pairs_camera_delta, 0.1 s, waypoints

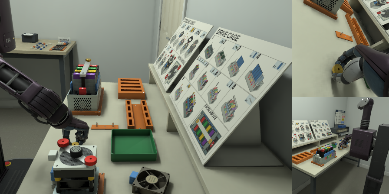R -224 150 778, -6 93 37, 57 -27 78, 19, tips 13 22 105, 20 54 106, 5 54 105, -8 34 52, -17 33 47. Base. Camera 458, 6 -93 -37

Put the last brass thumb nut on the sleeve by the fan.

position x=+1 y=-29 z=-11 grip=-14 thumb thumb_x=+1 thumb_y=+10 thumb_z=-2 index index_x=-1 index_y=-5 index_z=-1 middle middle_x=+0 middle_y=-4 middle_z=-1 ring ring_x=+0 ring_y=+0 ring_z=-2 little little_x=+0 little_y=+0 little_z=-2 | base forward=+0 left=+0 turn_left=+0.0
